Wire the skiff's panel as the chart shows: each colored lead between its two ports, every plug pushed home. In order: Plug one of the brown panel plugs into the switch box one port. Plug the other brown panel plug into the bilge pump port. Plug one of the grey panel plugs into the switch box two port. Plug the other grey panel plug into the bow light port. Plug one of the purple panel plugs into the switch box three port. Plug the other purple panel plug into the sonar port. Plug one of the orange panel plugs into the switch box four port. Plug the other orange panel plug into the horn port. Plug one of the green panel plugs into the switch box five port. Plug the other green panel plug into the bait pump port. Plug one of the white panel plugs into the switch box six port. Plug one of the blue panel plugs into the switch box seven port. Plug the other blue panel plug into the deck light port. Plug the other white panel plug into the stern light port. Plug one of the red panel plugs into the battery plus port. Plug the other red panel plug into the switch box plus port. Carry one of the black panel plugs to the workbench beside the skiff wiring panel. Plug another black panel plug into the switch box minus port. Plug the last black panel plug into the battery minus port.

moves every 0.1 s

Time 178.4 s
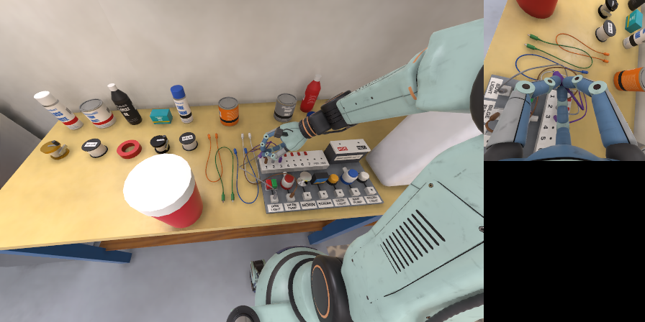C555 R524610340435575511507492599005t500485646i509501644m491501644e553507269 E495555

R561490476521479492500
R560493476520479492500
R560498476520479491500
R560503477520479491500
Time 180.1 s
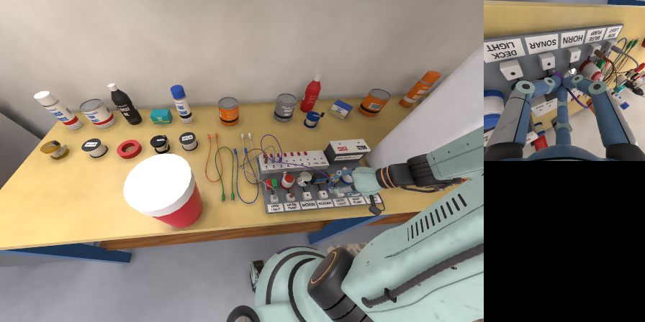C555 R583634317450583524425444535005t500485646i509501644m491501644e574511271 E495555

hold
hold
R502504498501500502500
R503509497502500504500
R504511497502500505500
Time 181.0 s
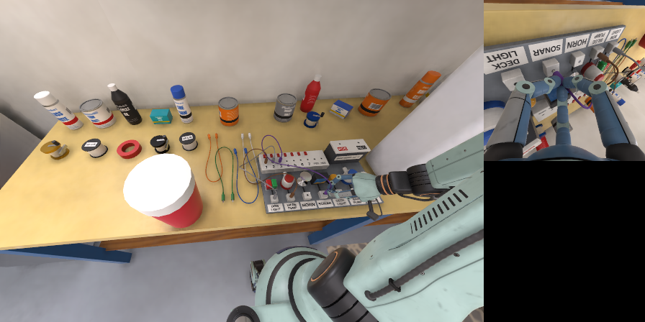C555 R584639316445579527429438533005t500485646i509501644m491501644e582515275 E495555

R499503502
R499503502
R499503501
R500504500
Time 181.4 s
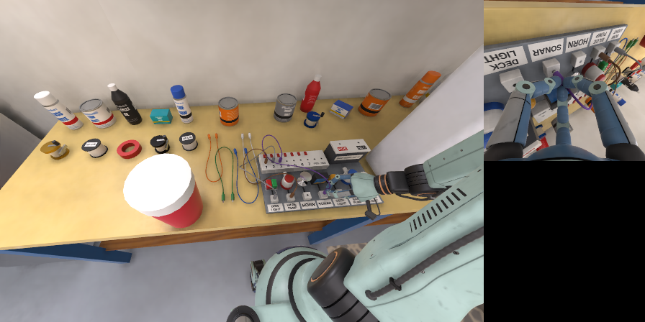C555 R583640316444579527429438533005t500486646i509501644m491501644e582515276 E495555

R501505499
hold
hold
hold
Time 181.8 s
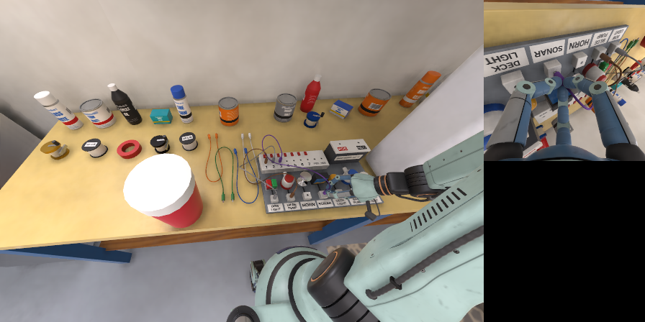C555 R584641316444579527429438533005t500487646i509502644m491502644e583516276 E495555

R500503500
R500505500
R500507499
R501508499
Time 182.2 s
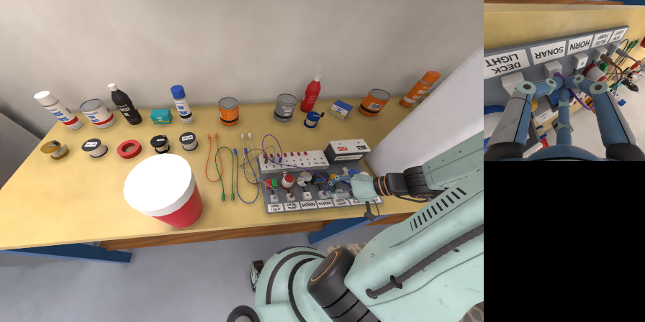C555 R584642316444578527429438533004t500488645i509503644m491504644e584516276 E495555

R501508500t500495502
R500507500t500492504
R500505500t500489504
Rt500496502
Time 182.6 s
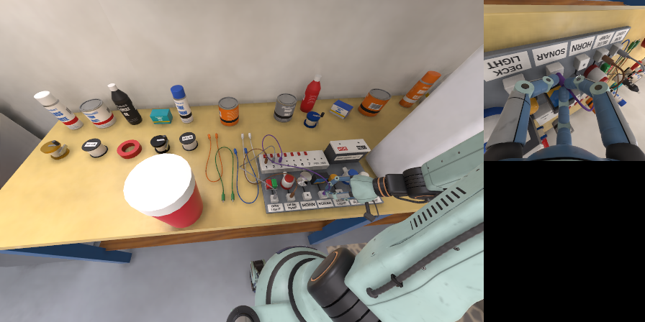C555 R584643316444578527429438533010t500480649i508504644m491504644e585517277 E495555

Rt500502499
R500505500t500505498i485492490
Rt500499498i504503501m497503500
Rt500496499i514509504m488509503
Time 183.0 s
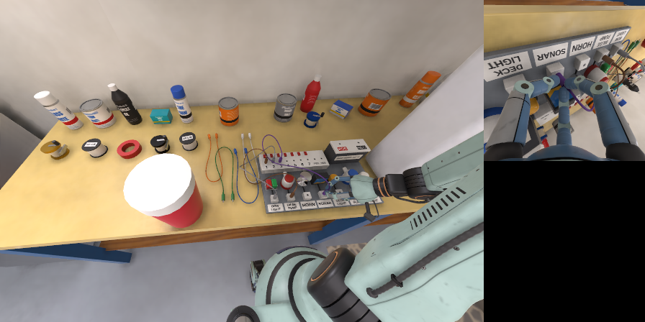C555 R584643316444578527429438533010t500482647i509505644m490505644e585517277 E495555

Ri516510504m486510503
R499502500i515509503m486509503
R500499500i504502501m495503501
R501497500i498499500m501499500
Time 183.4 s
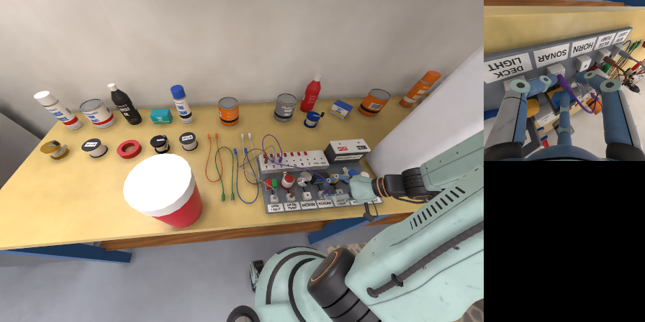C555 R584644316444579527429438533034t500478647i523513647m477514647e585517277 E495555

R502497500i495497499m504497499
R503495499
R504491498
R508483496500499500500m501499500
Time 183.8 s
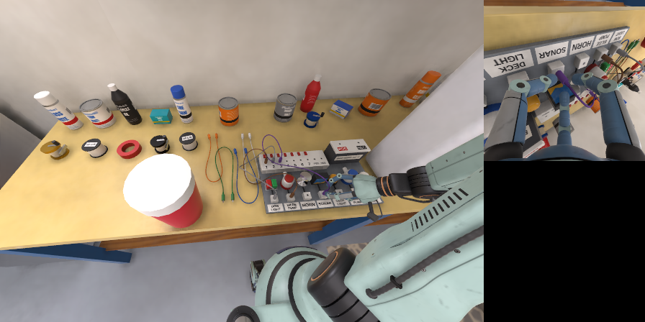C555 R586640315445579527429438533028t500478647i519511647m480512646e584516276 E495555

R510476495500498499500
R509470496500495495500
R504466499500491490500
R494465504499485485500
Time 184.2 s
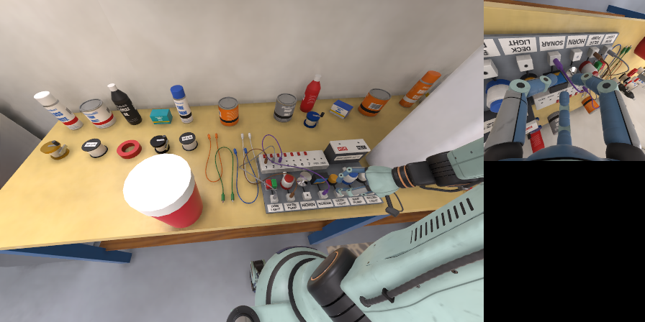C555 R589627314451584522419447526028t500478647i519511646m481511647e574510268 E495555

R484468509499480482500
R475472515500476480500
R469477517500475480500
R464482519501474481500
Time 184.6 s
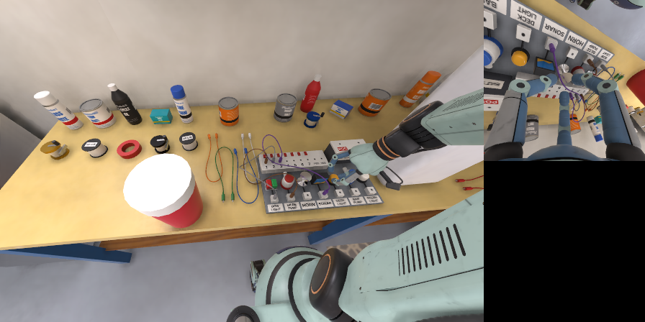C555 R578615320474596507404474494028t500478647i519511646m481511647e556505258 E495555

R461485521502473482500
R459488522503473482500
R457491523505473483500
R454494524506473484500
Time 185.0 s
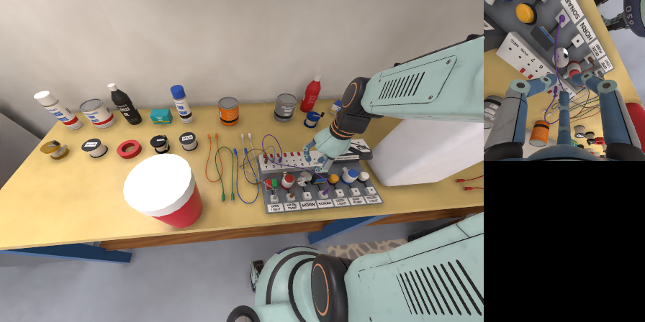C555 R560611330499600507411502454028t500478647i519511646m481511647e551504252 E495555

R452496525508473485500
R449497527510473485500
R446499528511473486500
R444502529512474487500
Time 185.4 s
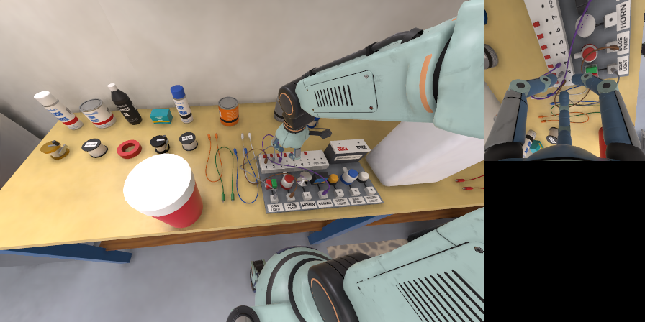C555 R537609343516596524440529426028t500478647i519511646m481511647e549504255 E495555

R444505529513476489500
R443507530513477491500
R444508529513478493500
R444510530513479495500
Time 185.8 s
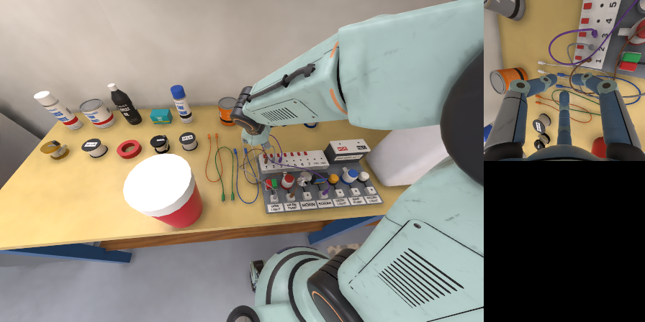C555 R512611356517586548473551418028t500478647i519511646m481511647e541507265 E495555

R445513530512480497500
R446516530511481499500
R447518530511482500500
R448521530510483501500
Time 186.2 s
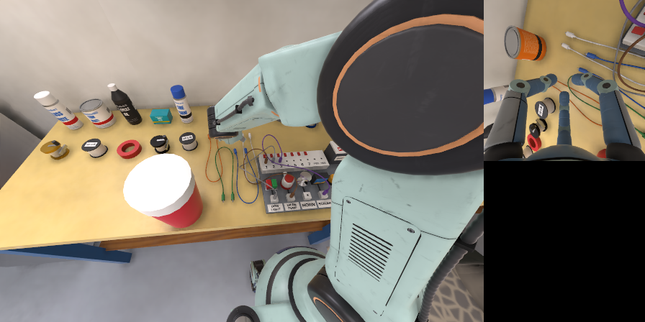C555 R487618370503576564496564424028t500478647i519511646m481511647e529513277 E495555

R450525530508484501500
R453531529506484501500
R457535527504484502500
R466537522502487501500
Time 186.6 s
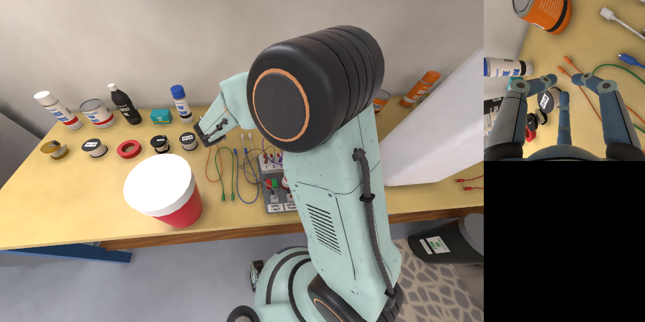C555 R466631381487572569513570430028t500478647i519511646m481511647e517524290 E495555

R476536517501489501500
R486529511500492500500
R495520506499496500500
R499510503
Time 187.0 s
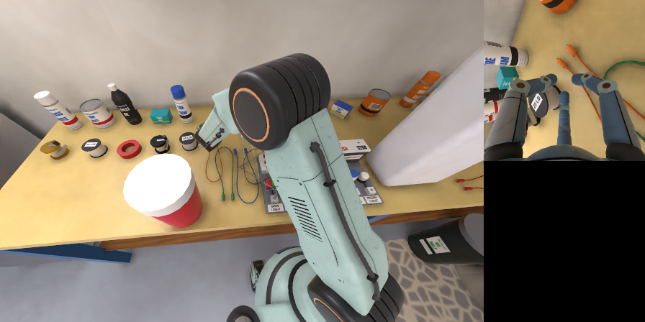C555 R460641385480572567520570431028t500478647i519511646m481511647e511533298 E495555

R501504502500499500500
hold
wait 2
R501500500
hold
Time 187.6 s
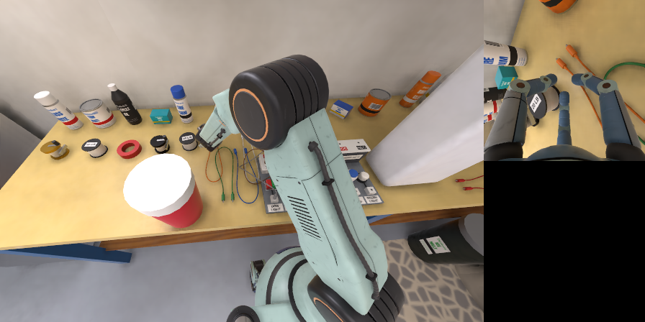C555 R460642385480572567520570431028t500478647i519511646m481511647e511533298 E495555

hold
R499503504502500501500
R498506509503500501500
R497509515505501501500
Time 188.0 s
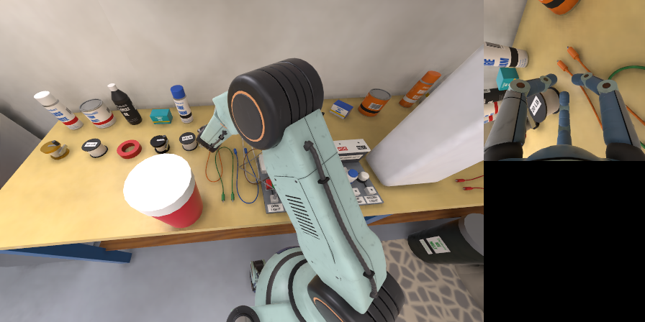C555 R460643388479569569519572433028t500478647i519511646m481511647e510535300 E495555

R495512519507501502500
R494515519507500503500
R495516517506500502500
R497516512504500501500
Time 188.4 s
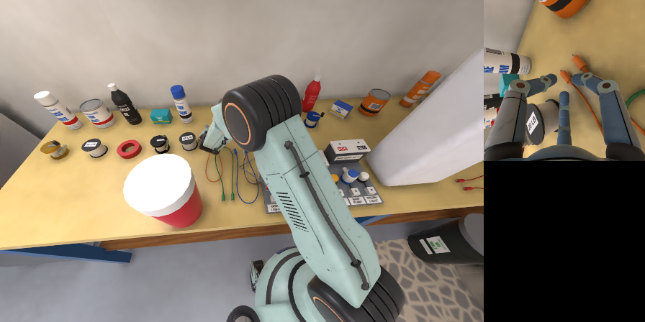C555 R458650396478562575517578440028t500478647i519511646m481511647e507543305 E495555

R498515507
R499513502
R500509501501500500500
R500508500
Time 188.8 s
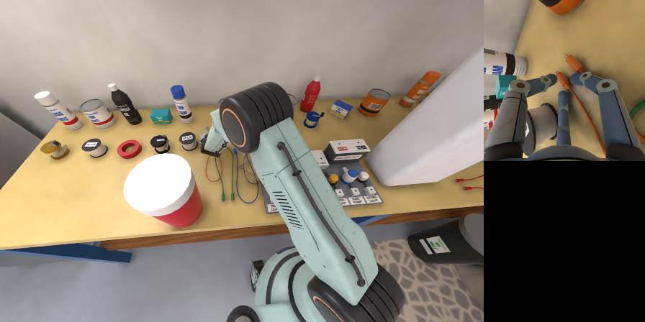C555 R457654397478561576517579441025t500478647i519508646m481508646e505547308 E495555

R500508501i500503501
Ri501505501m500505501
Ri501506502
R499506502i501507502m499507502
Ri501508502m499508502
Rt500505500i490499501m510499501
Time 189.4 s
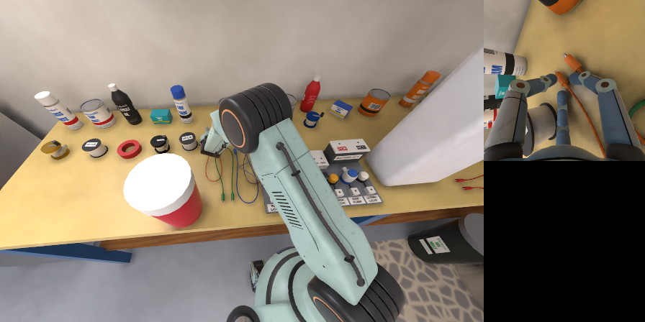C555 R457654397478561576517579441025t500478647i518506646m481506646e505548308 E495555

Ri485496495m515496495
Rt500504500
Ri490499495m510498495
Rm507499498
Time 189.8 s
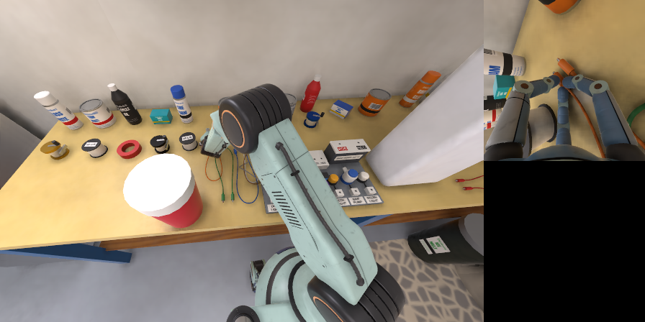C555 R457655397478561576517579441008t500483647i509500643m491502643e505548308 E495555

Rm509499497
Rm510498497
Rm510498496
hold
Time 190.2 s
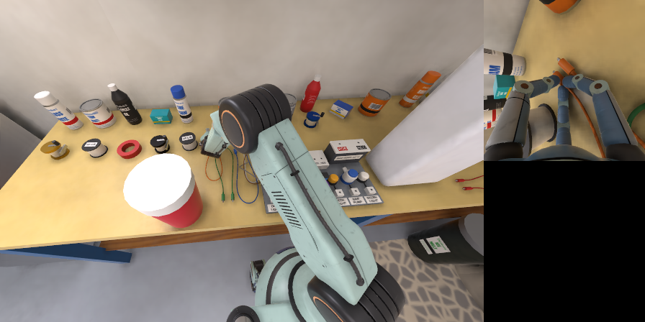C555 R457655397478561576517579441007t500483647i510500643m493502644e505548308 E495555

Ri493503498
hold
hold
Rt500502500i483496489m514494490
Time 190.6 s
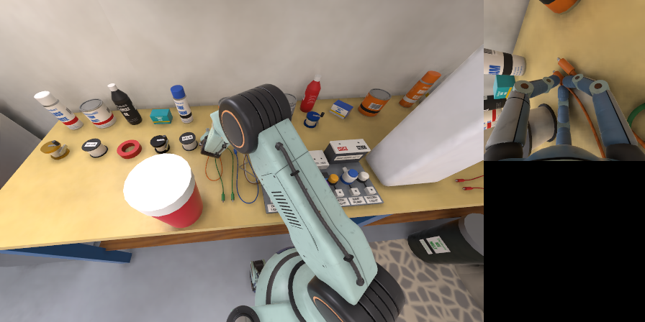C555 R457655397478561576517579441007t500483647i510500643m493502644e505548308 E495555

Rm515494490
hold
R500501500t500503499i485498492m515496490
Rt500505498i485499492
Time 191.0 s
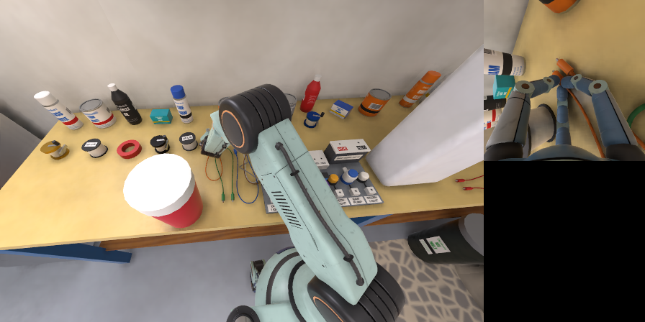C555 R457655397478561576517579441006t500483647i509498642m492500643e505549308 E495555

Rt500507497
Rt500508496
hold
hold
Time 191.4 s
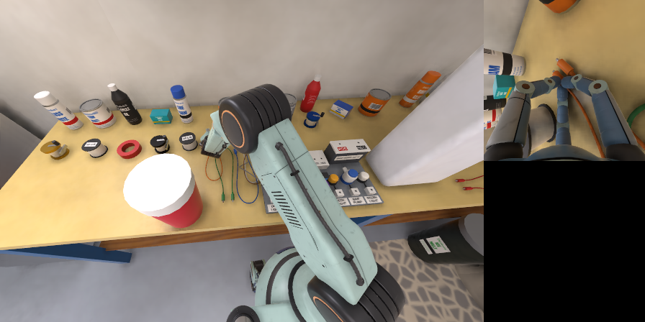C555 R457655397478561576517579441004t500485646i509499642m493500643e505549308 E495555

Rt500499501
R500499500
R500497500t500498502
R500494500t500500501
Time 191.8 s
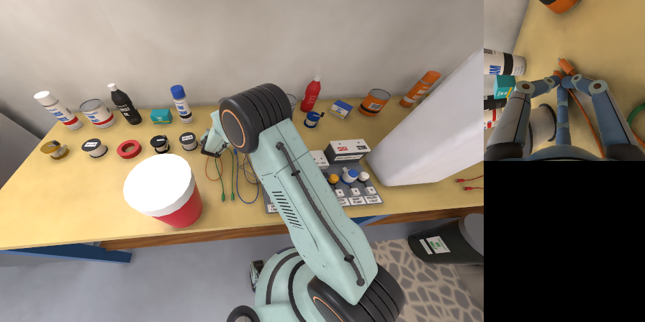C555 R457655397478561576517579441005t500483648i509499642m493500643e505548308 E495555

R500489499500500501500t500501500
R500483498t500503499
R501475496501500502500
R501468495501501504500
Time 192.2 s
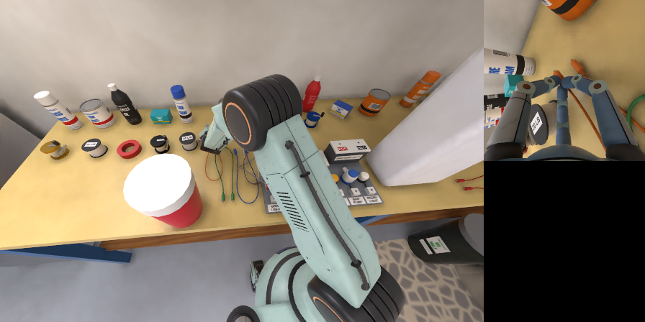C555 R458646396476560576515580442005t500484648i509499642m493500643e507543305 E495555

R502460493500502506500
R502454491499502508500
R502447489499502510500
R503442488499502511500
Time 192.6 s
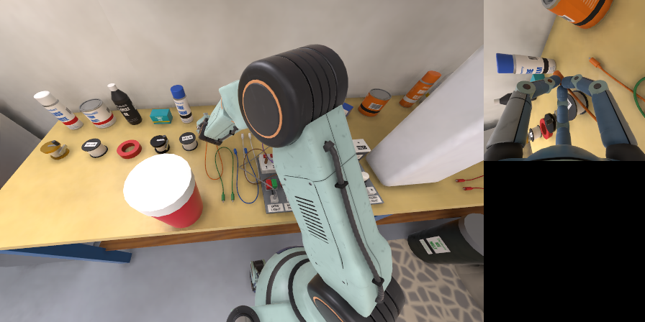C555 R458624392471557577502581441005t500484648i509499642m493500643e514530296 E495555

R504440487499501512500
R504437487499501513500
R504436487498500512500
R504436487498498511500
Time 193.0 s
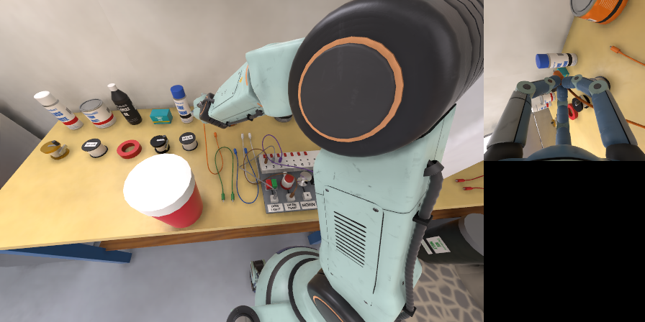C555 R460597386461552576487579439004t500484647i509499642m493500642e526516283 E495555

R504436486498497510500
R504437486499496509500
R503436487500494509500
R503437487500494508500
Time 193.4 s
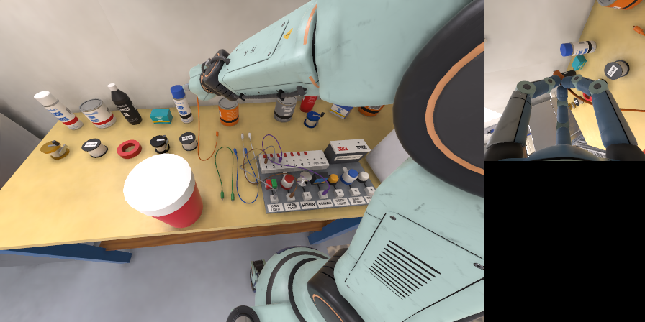C555 R461568380449547572481576438004t500484647i509499642m493500642e537508269 E495555

R504436487500494508500
R504436486500494508500
R503435487501495509500
R503436487501497510500
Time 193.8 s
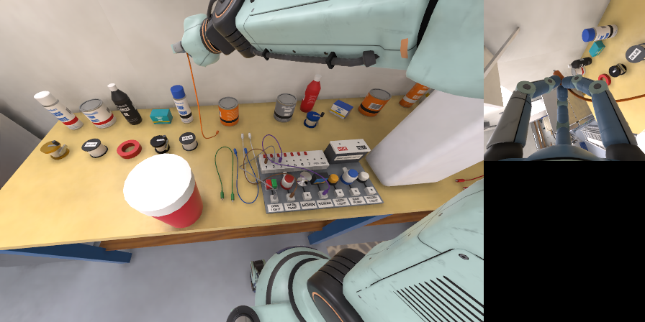C555 R462540373438539569476574437004t500484647i509499642m493500642e545505258 E495555

R503436486500498511500
R503436486500498511500
R503437487501498511500
R503437487502499512500
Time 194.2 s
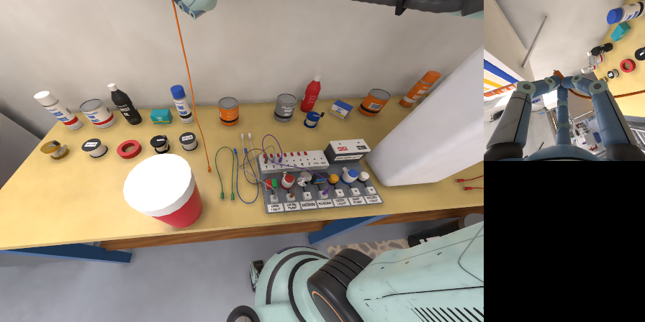C555 R464512367431527567466569437004t500484647i509499642m494500642e550504251 E495555

R502441487502500512500
R502445487503500511500
R502452489503499508500
R502459491503499507500
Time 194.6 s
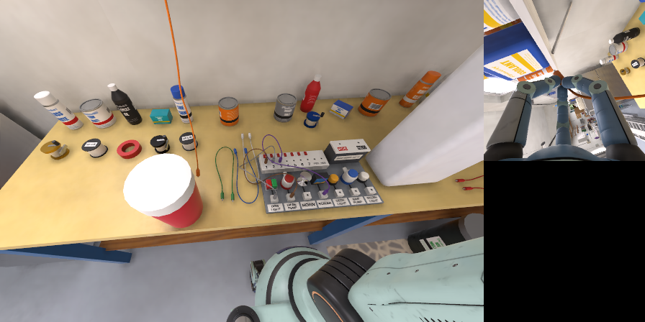C555 R465489362428515568457566439004t500484647i509499642m494500642e552504247 E495555

R502468493503500506500
R501475495503500504500
R500482496503499502500
R500489498
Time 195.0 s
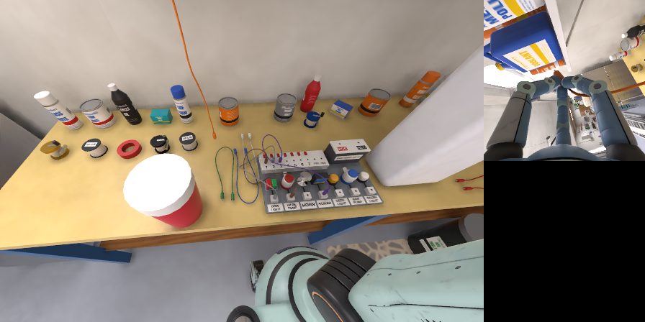C555 R465479359427509567454566441004t500484647i509499642m494500642e552503246 E495555

R500495499501500501500
hold
R500500500
hold
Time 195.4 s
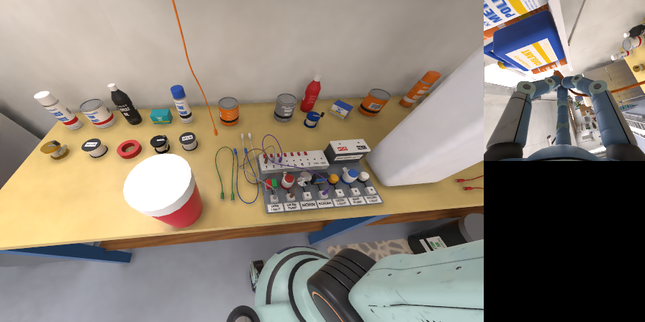C555 R465478359427508568453566442004t500484647i509499642m494500642e552503246 E495555

hold
hold
hold
hold
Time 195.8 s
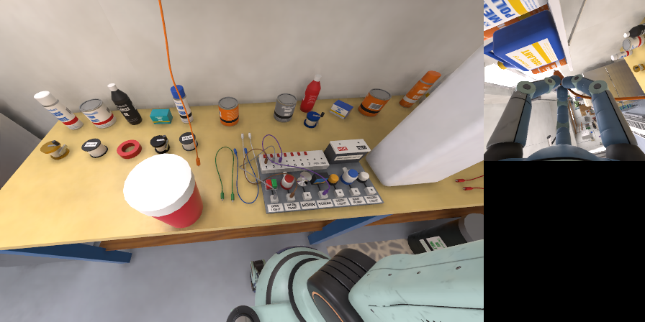C555 R465478359427508568453566442004t500484647i509499642m494500642e552503246 E495555

hold
hold
hold
hold
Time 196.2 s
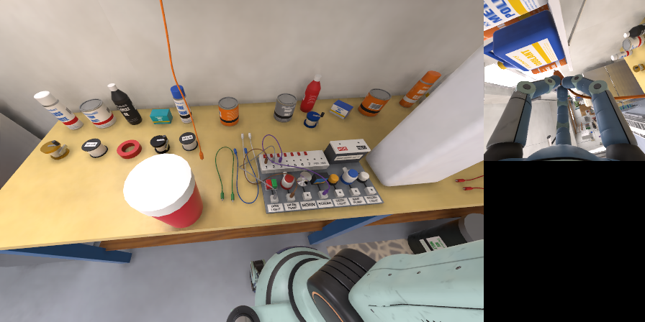C555 R465478359427508568453566442004t500484647i509499642m494500642e552503246 E495555

hold
hold
hold
hold
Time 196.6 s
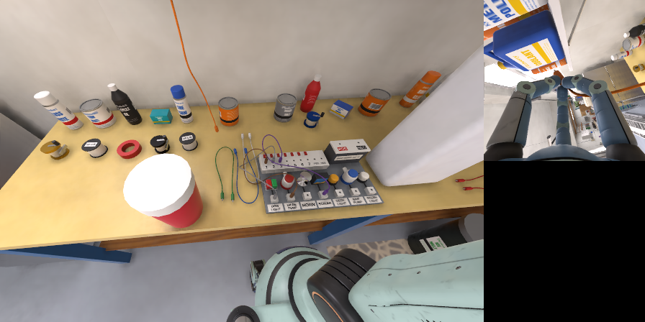C555 R465478359427508568453566442004t500484647i509499642m494500642e552503246 E495555

hold
hold
hold
hold
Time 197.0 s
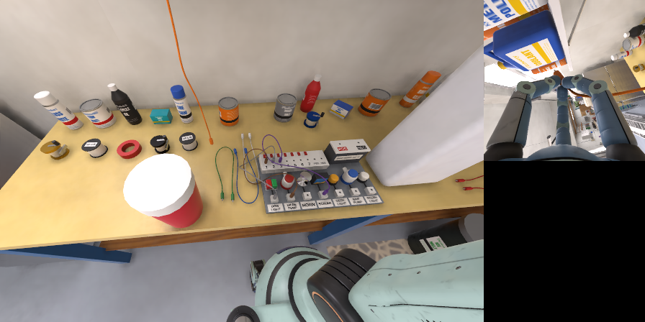C555 R465478359427508568453566442004t500484647i509499642m494500642e552503246 E495555

hold
hold
hold
hold
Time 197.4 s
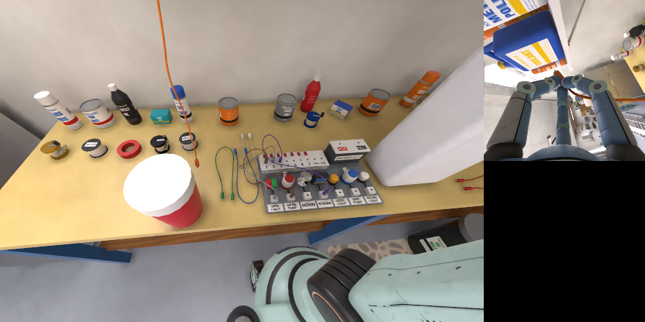C555 R465478359427508568453566442004t500484647i509499642m494500642e552503246 E495555

hold
hold
hold
hold
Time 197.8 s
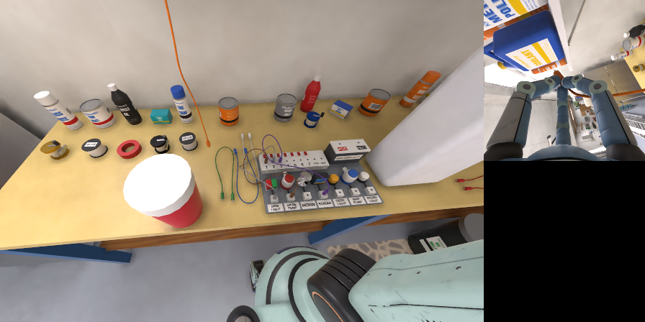C555 R465478359427508568453566442004t500484647i509499642m494500642e552503246 E495555

hold
hold
hold
hold
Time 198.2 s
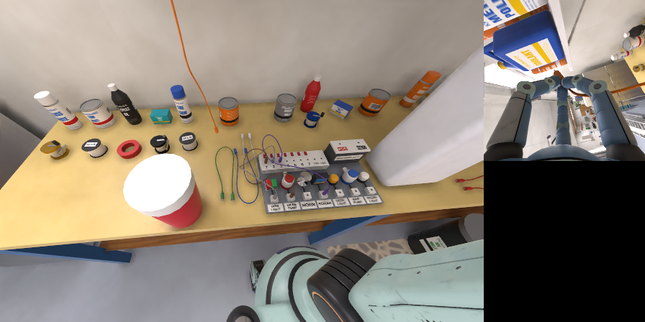C555 R465478359427508568453566442004t500484647i509499642m494500642e552503246 E495555

hold
hold
hold
hold
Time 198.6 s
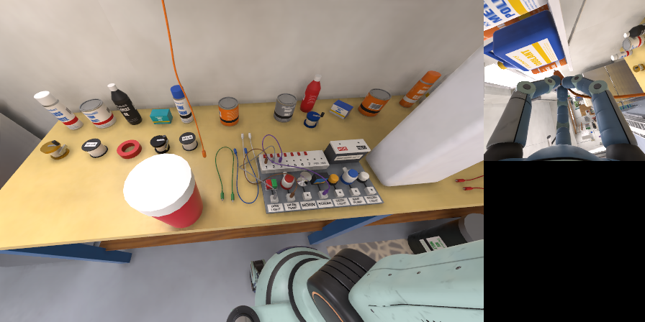C555 R465478359427508568453566442004t500484647i509499642m494500642e552503246 E495555

hold
hold
hold
hold
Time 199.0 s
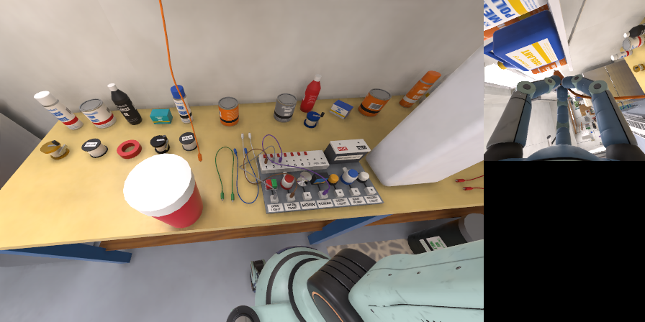C555 R465478359427508568453566442004t500484647i509499642m494500642e552503246 E495555

hold
hold
hold
hold
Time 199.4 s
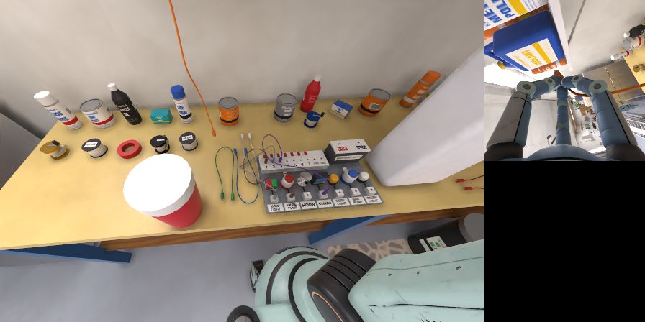C555 R465478359427508568453566442004t500484647i509499642m494500642e552503246 E495555

hold
hold
hold
hold
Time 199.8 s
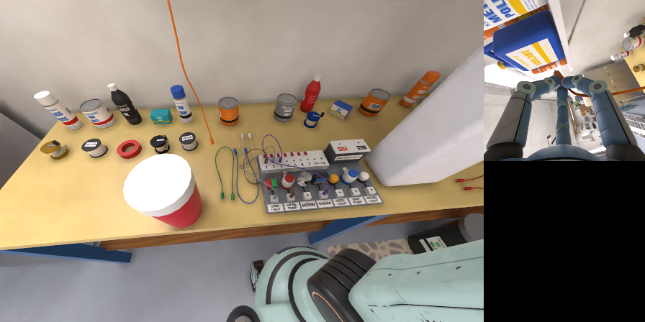C555 R465478359427508568453566442004t500484647i509499642m494500642e552503246 E495555

hold
hold
hold
hold
